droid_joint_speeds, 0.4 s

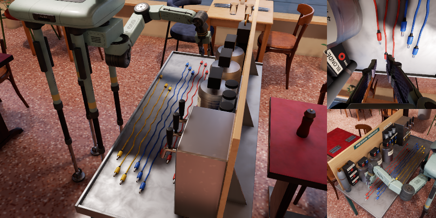R joints -93 109 83 105 -93 -87 -102, 640 355 122, 15 28 -95, -99 6 -14, 25. Torso joints 570. Base. Camera 880 -1229 922, -24 75 -62, 95 31 0

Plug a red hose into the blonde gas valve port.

[0.28, -0.01, 0.12, -0.17, -0.16, -0.20, -0.26, 0.79, 0.000, 0.000, 0.000, 0.000]
